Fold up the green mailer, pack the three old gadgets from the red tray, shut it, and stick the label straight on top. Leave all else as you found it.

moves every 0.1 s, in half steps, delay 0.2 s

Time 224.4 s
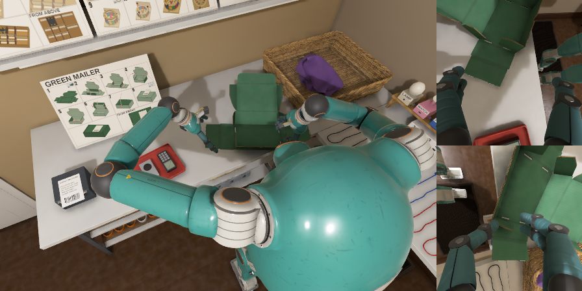C556 R567700395485595527467469589035t500474645i512526647m488526646e640678400 L495700398555582517530500405126t500582641i512419643m488419643e434645319

R465512484494534497500e442468528
R468512485495534496500e445474520
R472522490495532496500e453480513
R476542497495524496500e472480512
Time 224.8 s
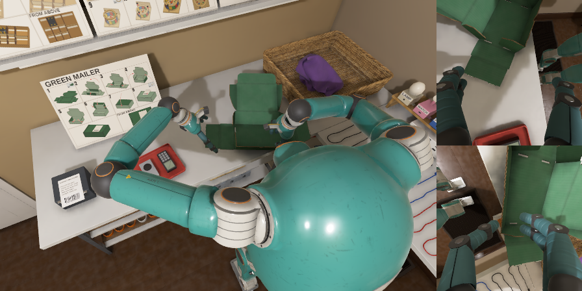C556 R561702392494596527487473595035t500474645i512526647m488526646e630672405 L495700398555582517530500405126t500582641i512419643m488419643e434645319

R480552501496516497500e487484509
R490530503e497492504
R498508501e503498501
hold
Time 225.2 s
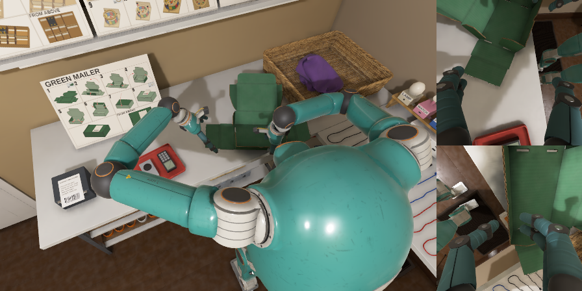C556 R556711391501597525502475597035t500474645i512526647m488526646e623668407 L495700398555582517530500405126t500582641i512419643m488419643e434645319

hold
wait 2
L501502497
hold
L501502497
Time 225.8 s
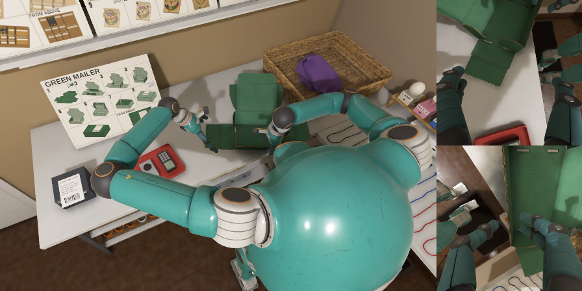C556 R556711391501597525502475597035t500474645i512526647m488526646e623667408 L495700398555582517530500405126t500582641i512419643m488419643e434645319

hold
hold
R501522506503500501500t500502500i500497500m500497500e505494502
R502546512504498500500m500498500e509490504
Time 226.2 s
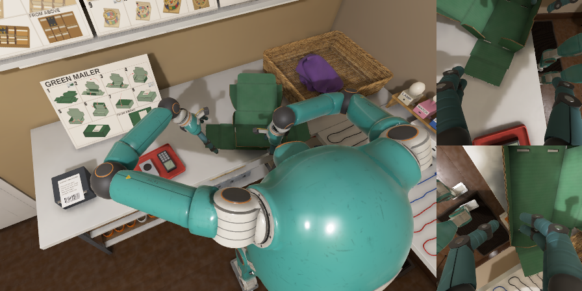C556 R556711391501597525502475597035t500474645i512526647m488526646e623667408 L495701397555582517530500405126t500582641i512419643m488419643e434645319

R503554514506498499500t500510497i500492498m500493498e509500500
R502548512507498501500t500501500i500498500m500499500e508510494
R502528508t500507498i500493498m500494498
R502510504t500497502i500502501m500501501
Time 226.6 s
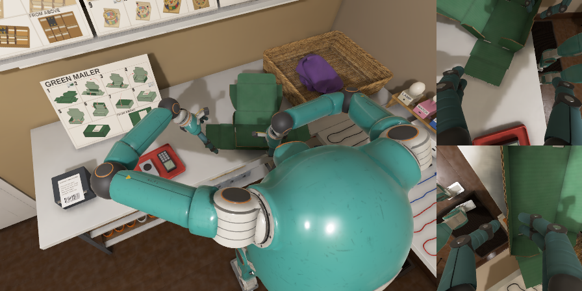C556 R556719393501596527501473596029t500477645i512522646m488523646e624667408 L495701397555582517530499405126t500582641i512419643m488419643e434645319

Rt500502500i500498500m500498500
Rt500496501i500504501m500502501
Rt500502501i500497501m500498501
Rt500503501i500496501m500497501
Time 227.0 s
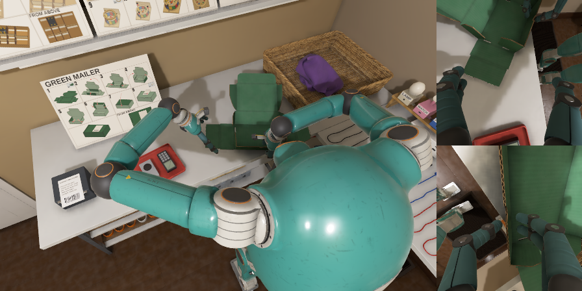C556 R557722394500596529501471596025t500479645i512520646m488521646e625668407 L495701397555582517530500405126t500582641i512419643m488419643e434645319

hold
Rt500505500i500494500m500495500
Rt500505500i500494500m500495500
Rt500505500i500494500m500495500
Rt500505500i500494500m500495500
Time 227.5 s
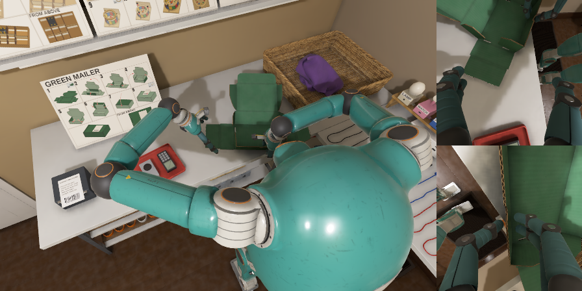C556 R557722394500596529501471596017t500483645i512515647m488517647e625668407 L495701397555582517530500405126t500582641i512419643m488419643e434645319

Rt500505500i500494500m500495500
Rt500505500i500494499m500495500
Rt500505500m500495500
Rt500499500i500499499m500495500
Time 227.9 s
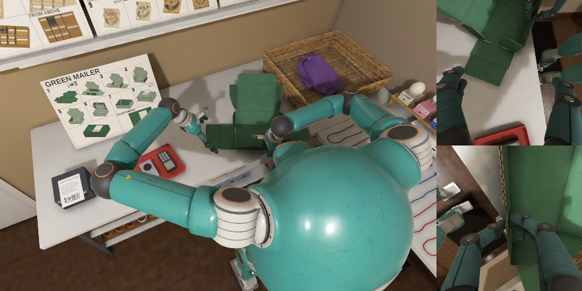C556 R557722394500596529501471596004t500489645i512509647m488512647e625668407 L495701397555582517530500405126t500582641i512419643m488419643e434645319

Rt500505498i500495498m500497499
Rt500515492i500487494m500490495
Rt500524486i500481490m500484491
Rt500526485i500479489m500482490
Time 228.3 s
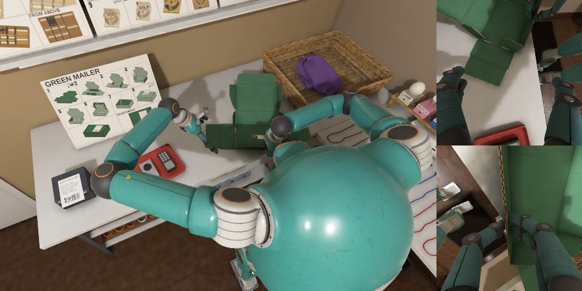C556 R557722394500596529501471596001t500489646i512507647m488507647e625668407 L495701397555582517530500405126t500582641i512419643m488419643e434645319

Rt500525485
Rm500483491
Rt500524486
hold
R499500498
R496498497500496500500
R491496496500492500500
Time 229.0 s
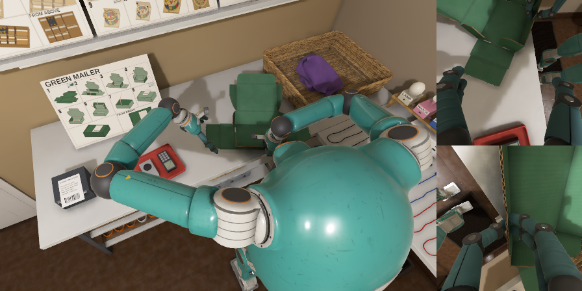C556 R557722394500596529501471596000t500492645i512506646m488506646e625668407 L495701397555582517530500405126t500582641i512419643m488419643e434645319

R488498495500488500500
R486500494500484500500
R484500495500482500500
R484500495500480500500
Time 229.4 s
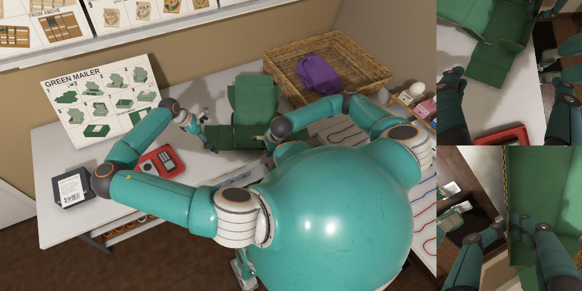C556 R555722393498596529495471595000t500492645i512506646m488506646e624667408 L495701397555582517530500405126t500582641i512419643m488419643e434645319

R483500493500480500500
R483500493500482500500
R485500497500484500500
R486500498500486500500
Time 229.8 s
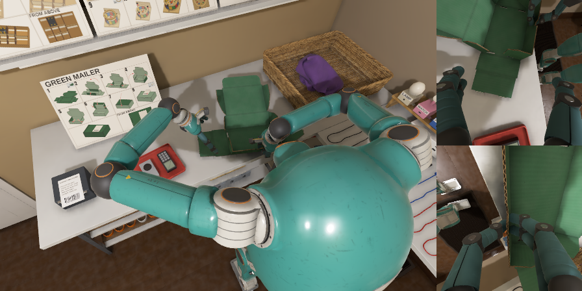C556 R551722392494596529482470594000t500492645i512506646m488506646e622667408 L495701397555582517530500405126t500582641i512419643m488419643e434645319

R490502498500488500500
R495504498
R497502499500496500500
hold
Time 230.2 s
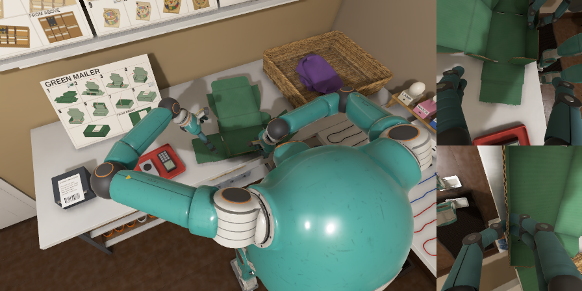C556 R548722391491596528472470591000t500492645i512506646m488506646e620666408 L495701397555582517530500405126t500582641i512419643m488419643e434645319

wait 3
Lt500498501i500502501m500502501
Lt500496503i500505503m500504503
Lt500494504i500506504m500506504
Lt500494503i500506503m500506503
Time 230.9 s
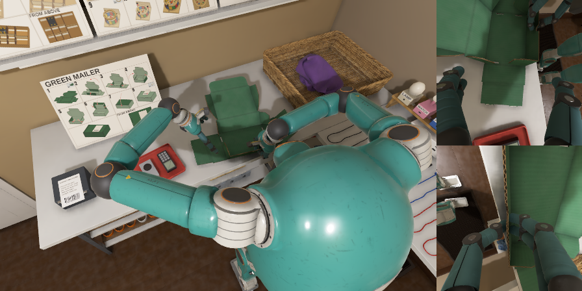C556 R548722391491595528471470591000t500492645i512506646m488506646e620666408 L495701397555582517530500405126t500581642i512420644m488420643e434645319

Lt500496502
hold
hold
hold
Rt500513494i500489495m500492496 L518500509496502513500t500492500i500508500m500509500
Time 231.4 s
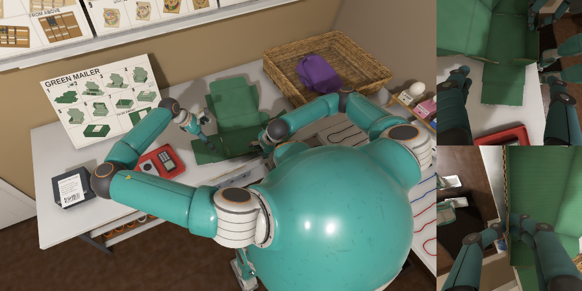C556 R548722391491595528471470591000t500492645i512506646m488506646e620666408 L495701397555582517530500405126t500575646i512426647m488426647e434645319

R500496500t500499500i500499500m500499500 L535498520493502526500t500488500i500512500m500512500
R502472490497502499500t500499500i500501500m500501500 L542498525493502531500t500489500i500511500m500511500
R502444481495504498500t500498500i500503500m500503500 L541498524493502531500t500491499i500510499m500511499
R501432475495504498500t500497499i500504499m500504499e479460516 L541498522492502529500t500493500i500504500m500504500
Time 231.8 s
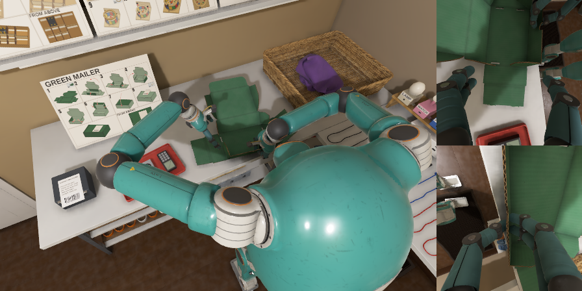C556 R548721391491596528471471591000t500490645i512507647m488507646e620666408 L499701400545588514529500404112t500566646i512436647m488436647e437643325

R502436478495502498500t500492500i500510500m500508500e482440521 L542500521492502529500t500494500i500504500m500505500
R513452495498488501500t500484500i500517500m500516501e512444519 L550504522493502531500t500503500i500503500
R526468516501472502500t500478500i500523500m500523501 L559506523493502531500t500494502i500511501m500511501
R533476524501464502500t500474500i500526500m500526501 L574514525492502529500t500498500i500502500m500501500e585486582
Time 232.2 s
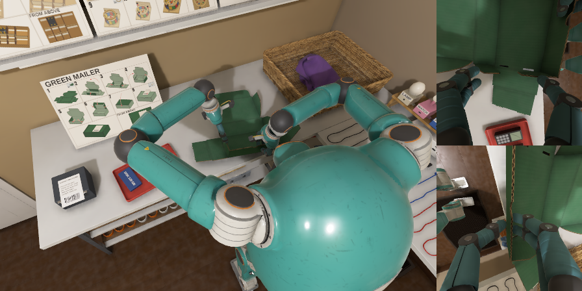C556 R549708386492596525472474592012t500485645i512514647m488513646e617658411 L508701405525597507528500404097t500557646i512443647m488444647e446640341

R531476525502462504500t500474500i500526500m500527500 L575518522493500526500t500493500i500504500m500505500
R531478525502464504500t500483500 L547512512498500517500t500486499i500509500m500509500
R531480525501464502500t500491500e572482492 L515504503t500501499i500497500m500497500
R528478524501464502500
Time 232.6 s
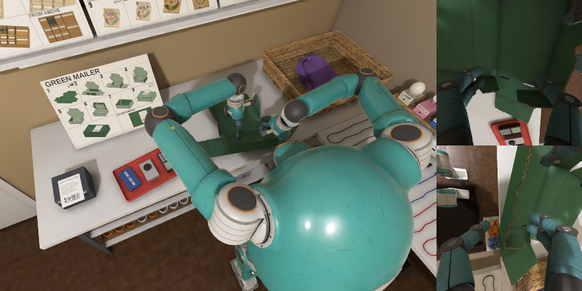C556 R556702391484596523449472581071t500455646i512543647m488542647e629649413 L523704410505600501527500404087t500553646i512449647m488449647e463637358

R531478525502464504500 L500500500i500493499
R532482526504464503500 Lm500497499
R532484526504462503500
R534488527502462504500
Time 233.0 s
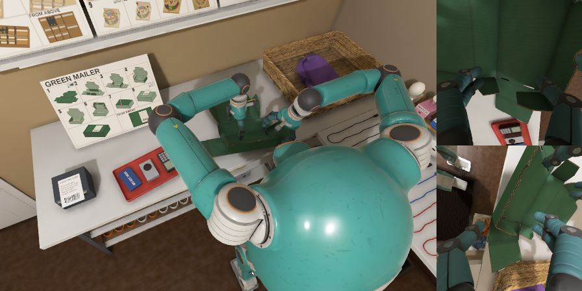C556 R562698396476595518429470564082t500450646i512549647m488549647e645644411 L523704410504600502527501404091t500555646i512446647m488446647e466637360

R534492527502464504500 L500506500
R535498529503464501500 L503536501499500503500
R534500530503464501500 L504570500498500505500
R534500532502464504500 L506586499497500506500
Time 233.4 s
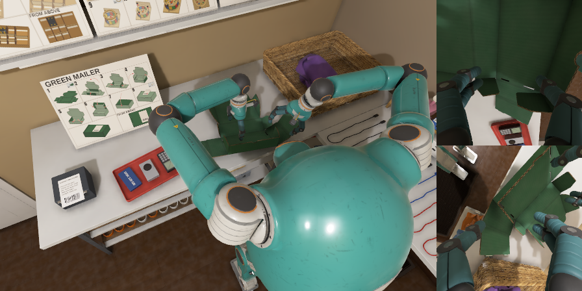C556 R570695403469595511414468539082t500450646i512549647m488549647e662637404 L524707410504600502527501404092t500555646i512446646m488446646e466639360

R536500531502462504500 L505582502498500505500
R537500528503462501500 L504560503
R534500527503464501500 L500538500501500502500
R533500528502464504500 L500528500
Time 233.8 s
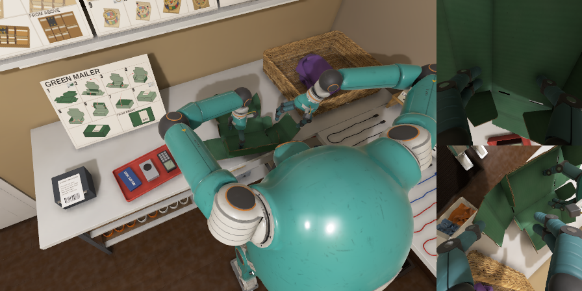C556 R576695408466594504408465516082t500450646i512549647m488549647e670634399 L525723410500600500527500404092t500555646i512446646m488446646e470647362

R534502530502462504500 L499532498e505510502
R533506528503462501500 L499534498
R529510526502464504500 L499534498i500501501
R525522526497476513500 L498530496
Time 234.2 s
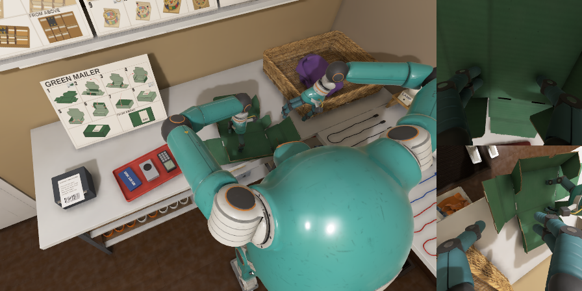C556 R584696414464593495408463490082t500450646i512549647m488549647e675631395 L525729411500600502527502404094t500556645i512444646m488446646e472650362

R522536525496486522500 Lm500499501
R516548523495494530500 Lt500498501i500501502
R511556521494498532500
R495552512494500528500e507532492 Lt500497501
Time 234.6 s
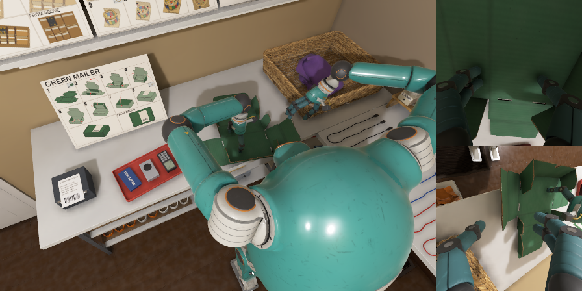C556 R588701419454588487416452476082t500450646i512549647m488549647e678634392 L525729411500600501527501404094t500557645i512445646m488446646e472650362

R480544501495502521500e499532498
R474540498496502518500
R476536497498500517500 Lt500497502
R486522498 L500530496t500496502
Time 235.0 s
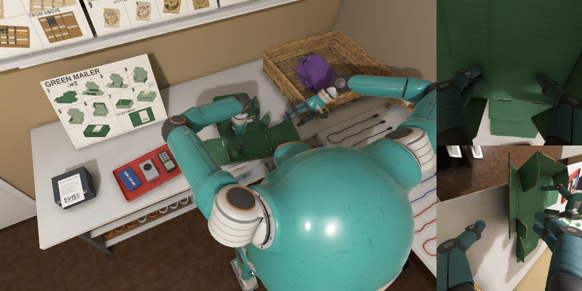C556 R586712420438576482426435480082t500450646i512549647m488549647e680642390 L525729411500600502527502404094t500557645i512445646m488446647e472650362

R495506503499500503500 Lm500498501
Li500502501
Lt500496501
Lt500495501
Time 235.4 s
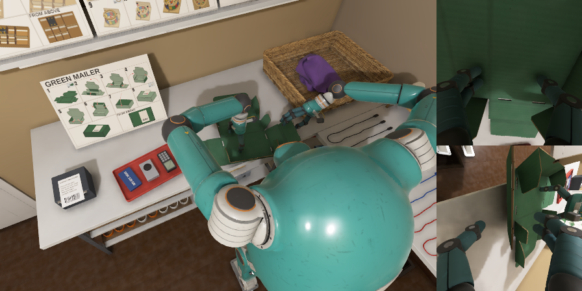C556 R583716419433572481431431481082t500450646i512549647m488549647e679648389 L525729411500600501527501404094t500557646i512445647m488446647e472650362

hold
Lm500498500
R499498507
Lt500495501
R498500505 Lm500498500
Li500503501
Lt500494501
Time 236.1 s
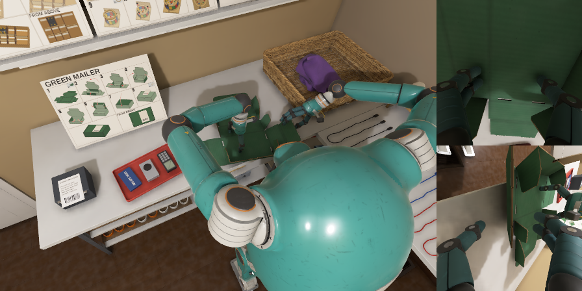C556 R583716419433572481431431481082t500450646i512549647m488549647e679648389 L525729411500600501527501404094t500557646i512445647m488446647e472650362

R496500493499502503500
R488500472498504510500
R483500455497508515500
R479500446496510518500
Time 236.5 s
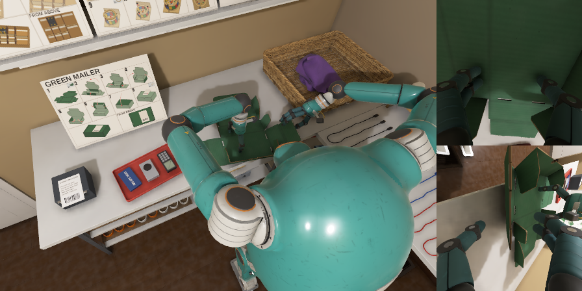C556 R582716418432571482432429482082t500450646i512549647m488549647e679648389 L525729411500600501527501404094t500557646i512445647m488446647e472650362

R473500453497508520500 Li500504501
R463498472495504521500 Lt500493500m500498500
R456492489495502521500
R461484498497500520500e491530500
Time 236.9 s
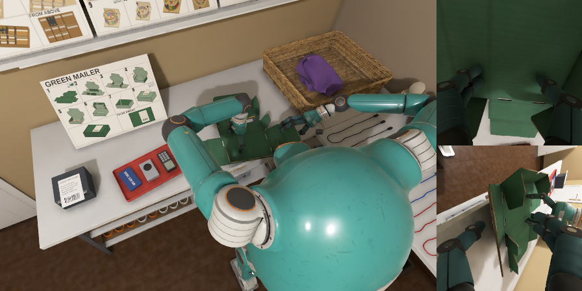C556 R576715406420558484443419488082t500450646i512549647m488549647e683652384 L525729411500600501527501404094t500556645i512444646m488445647e472650362

R463478499497500520500e491526500 Lt500493501
R458476497496500522500e490534498 Li500505501
R459478494497500520500e487536497
R477488499
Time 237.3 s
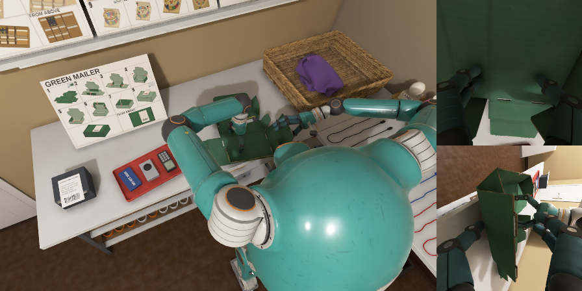C556 R568711405413547483454412491083t500449646i512549647m488549647e682657384 L525729411500600502527502404094t500556645i512444646m488445646e472650362

R492498502499500503500 Lt500492502
Rt500503500 Li500505502
Li500506502
hold
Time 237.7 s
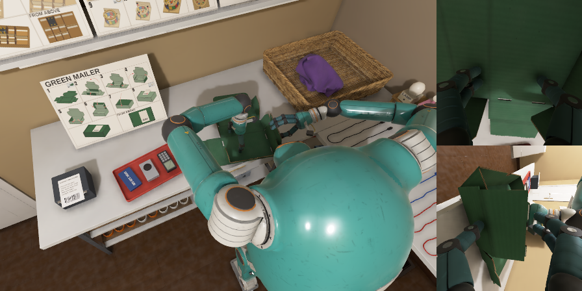C556 R564708404411541482460409492085t500448645i512549647m488549647e680661383 L525729411500600501527501404094t500556645i512444646m488445646e472650362

Rt500504500
R491500505498498501500
R489500506 Lt500491501
R491502505t500504500
Li500507501
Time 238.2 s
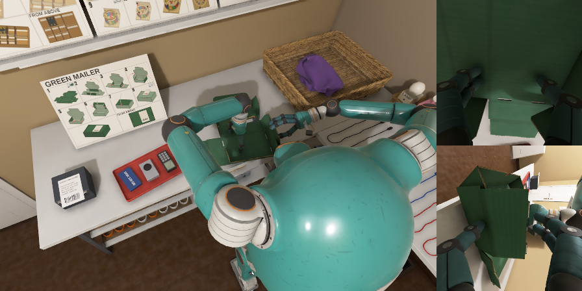C556 R563708404411541481460409492084t500449645i512549647m488549647e679662384 L525729411500600501527501404094t500556645i512445646m488445647e472650362

hold
Rt500503501
hold
Li500508502m500499501
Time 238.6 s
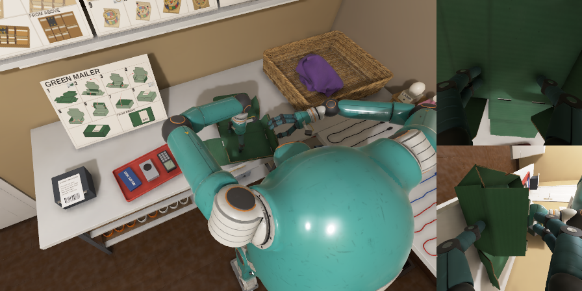C556 R562708404411541481460409492083t500450645i512549647m488549647e679662384 L525729411500600501527501404094t500556645i512444646m488445646e472650362

hold
Lt500490502
R514500506502500495500t500502500 Lt500490501
R552498514503500485500
R577494519505498475500 Li500508501m500499500
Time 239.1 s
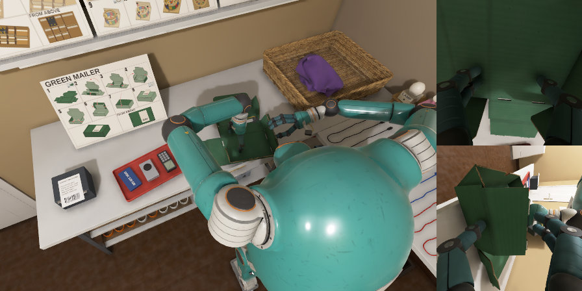C556 R563708404411541481460409492082t500450646i512549647m488549647e680661384 L525729411500600501527501404094t500556646i512445647m488445647e472650362

R569488516506498468500t500501500 Li500509501
R549482513507500465500t500499500 L498526496
R534478509505500466500t500498500 L498516496
R520474508505500466500 L498504496
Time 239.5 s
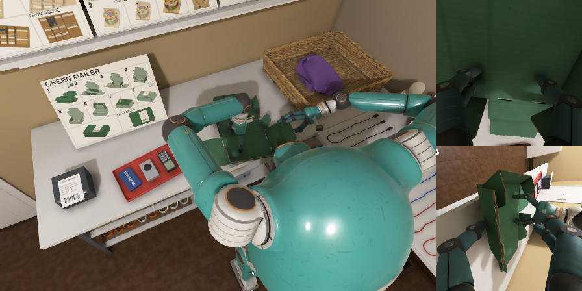C556 R576707407419556483445417488081t500452646i512549647m488549647e684649383 L525729411500600501527501404094t500556645i512445647m488445647e472650362

R506468503505500466500e482448523 L499492498
R493464499505500466500 L499480498i500508501m500501500
R479462495505500466500 L501470497t500505500i500502501
R470464491505500466500 L501464497t500508499i500495499
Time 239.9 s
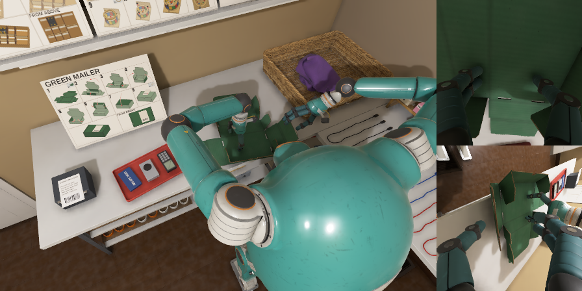C556 R581701409436576486426435484082t500450646i512549647m488549647e683635386 L525728411499600501527501404084t500548646i512450647m488444647e472650362

R467470488507500465500 L500460500t500508499i500493499
R467478483510500468500 L498452501
R471486479517502471500 L492436497498500496500
R479492482518502479500 L487432496501500488500
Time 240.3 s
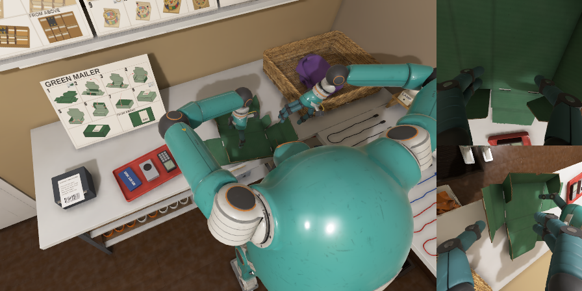C556 R576693407461592493410461480082t500450646i512549647m488549647e670631399 L525718410499600501527501404091t500554646i512448647m488445647e470644362

R488498490511502490500 L482454496504502478500
L480478497506504468500e442502458
L477486494507502465500
L475486495507502465500
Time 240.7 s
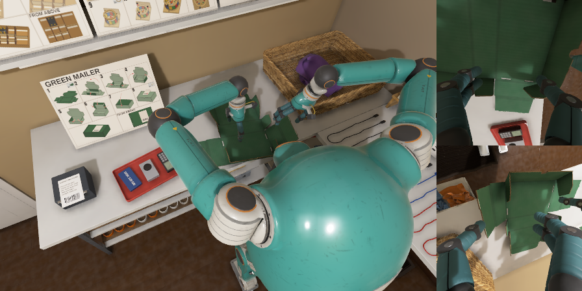C556 R573691404473596503406474478082t500450646i512549647m488549647e664631403 L522706410511599503526500403093t500555646i512446647m488445647e460640355

L474488493506504463500
L473488496506502463500
L473488496508502464500
L473490496508502464500
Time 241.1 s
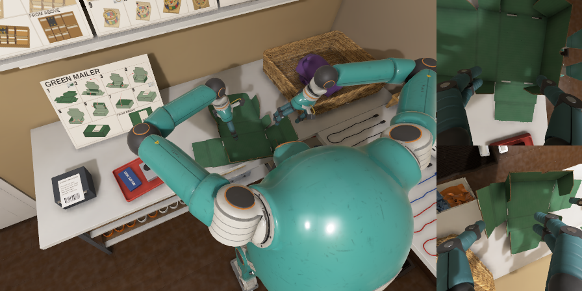C556 R573691404473596503406474478082t500450646i512549647m488549647e664631403 L517702409537592509524499403093t500555646i512446647m488445647e448644343

L474492498507504465500
L476494501507502465500
L478498505508502464500
L480500506508502462500
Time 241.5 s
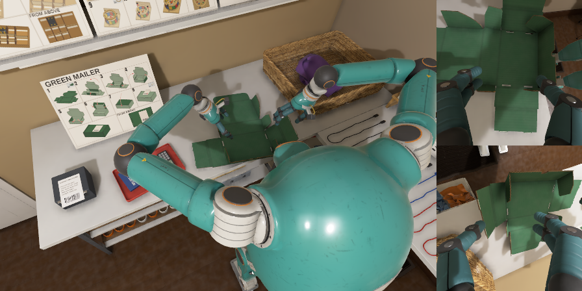C556 R573691404473596503406474478082t500450646i512549647m488549647e664631403 L512699408558581513522500402093t500555646i512446647m488445647e443649335

L486502507506500463500
L487504509507500465500
L488506511507500465500
L488508511507500465500
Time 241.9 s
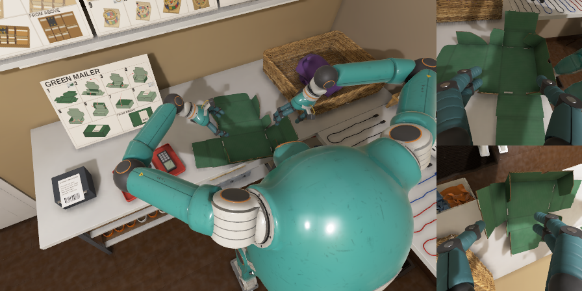C556 R573691404473596503406474478082t500450646i512549647m488549647e664631403 L508698409577561517521500402093t500555646i512446647m488445647e442659328

L490508512507500465500e520544499
L492508511505500470500e520534503
L495506507502500483500
hold
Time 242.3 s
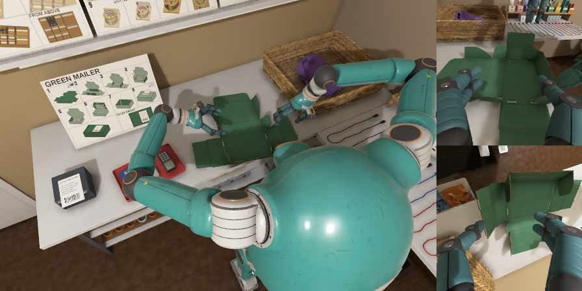C556 R573692404473596503406474478082t500450646i512549647m488549647e664631403 L505699412591535519521500402093t500555646i512446647m488445647e447671327

hold
hold
hold
hold
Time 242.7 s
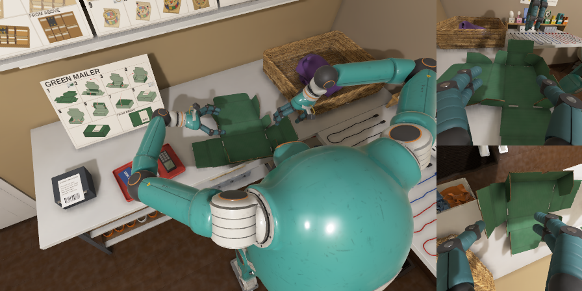C556 R573691404473596503406474478082t500450646i512549647m488549647e664631403 L504699413593531520521500402093t500555646i512446647m488445647e447672327

R501502497 L502500499
hold
R501502497 L500502500
hold
hold
